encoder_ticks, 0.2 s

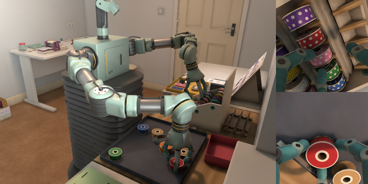R joints 79 33 -78 63 115 -112 -46, 620 -277 27, 0 0 -100, -37 93 0, 51, tips 0 -33 147, 29 17 147, -29 17 147. L joints 99 37 -97 110 104 -97 111, 551 156 126, 37 1 -93, -92 -10 -37, 51, tips 0 53 147, 21 -10 147, -21 -12 147. Torso joints 231. Base. Camera 862 -910 594, -51 77 -39, 83 55 1
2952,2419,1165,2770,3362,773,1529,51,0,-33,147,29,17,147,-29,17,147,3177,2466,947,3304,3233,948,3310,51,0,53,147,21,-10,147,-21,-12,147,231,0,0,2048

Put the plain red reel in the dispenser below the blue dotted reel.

2968,2422,1161,2779,3381,756,1545,35,0,-27,145,21,12,144,-22,12,145,3218,2478,964,3332,3284,949,3327,50,0,53,147,21,-11,147,-22,-12,146,231,0,0,2048
